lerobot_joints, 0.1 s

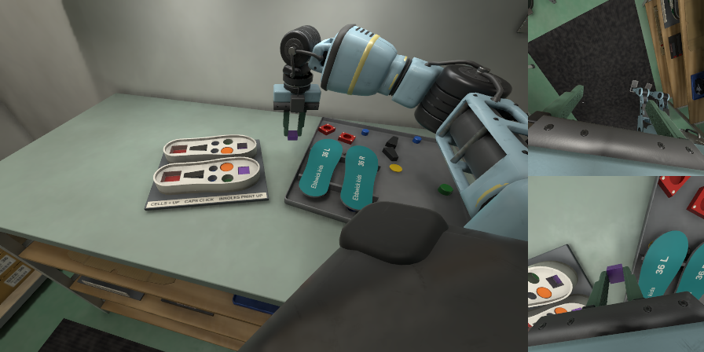R joints 119 64 -82 83 -91 98 61, 537 -470 83, -1 1 -100, -67 -74 1, 26. L joints 38 121 14 99 125 -106 16, 359 480 320, 0 0 -100, 0 -100 0, 110. Torso joints 377. Base. Head -41 44. Camera 187 -55 423, 54 -48 -69, -66 -75 0
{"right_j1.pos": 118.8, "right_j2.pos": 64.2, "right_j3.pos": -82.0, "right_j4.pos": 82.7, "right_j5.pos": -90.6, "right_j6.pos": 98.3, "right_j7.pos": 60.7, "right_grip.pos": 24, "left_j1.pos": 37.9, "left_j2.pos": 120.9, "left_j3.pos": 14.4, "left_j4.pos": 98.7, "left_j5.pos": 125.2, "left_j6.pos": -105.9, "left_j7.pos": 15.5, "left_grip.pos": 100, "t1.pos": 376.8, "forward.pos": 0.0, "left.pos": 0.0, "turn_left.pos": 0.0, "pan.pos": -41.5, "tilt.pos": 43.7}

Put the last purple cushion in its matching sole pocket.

{"right_j1.pos": 119.4, "right_j2.pos": 56.6, "right_j3.pos": -82.5, "right_j4.pos": 78.4, "right_j5.pos": -91.1, "right_j6.pos": 97.4, "right_j7.pos": 61.6, "right_grip.pos": 19, "left_j1.pos": 37.9, "left_j2.pos": 120.9, "left_j3.pos": 14.4, "left_j4.pos": 98.7, "left_j5.pos": 125.3, "left_j6.pos": -106.0, "left_j7.pos": 15.5, "left_grip.pos": 100, "t1.pos": 376.2, "forward.pos": -0.1, "left.pos": 0.0, "turn_left.pos": 0.0, "pan.pos": -41.4, "tilt.pos": 43.7}
